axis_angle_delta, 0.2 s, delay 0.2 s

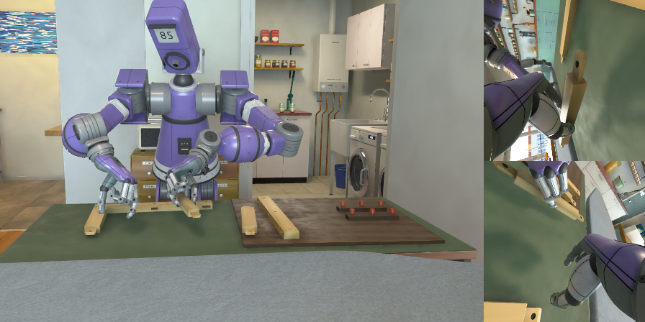R 670 -141 926, 24 -17 -96, 29 95 -10, 38, tips 15 10 124, 15 84 125, 7 43 74, -10 40 66. L 599 25 929, 75 21 -63, -27 96 0, 13, tips 15 -26 124, 15 -64 125, 7 -45 63, -10 -43 56. Base. Camera 1775 82 1243, -98 8 -17, 8 100 1

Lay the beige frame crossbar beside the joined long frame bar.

right position: 0.0 0.6 0.0; rotation: 0.00 0.00 1.00 1.5; gripper: 3.8; thumb: 0.0 -0.1 0.0; index: 0.0 0.0 0.0; middle: 0.0 0.0 0.0; ring: 0.0 0.0 0.0
left position: -1.7 -7.7 -1.9; rotation: 0.01 0.01 -1.00 8.7; gripper: 0.0; thumb: 0.1 -1.6 -0.4; index: 0.2 1.4 -0.4; ring: 0.0 0.0 0.0
base: 0.0 0.0 0.0
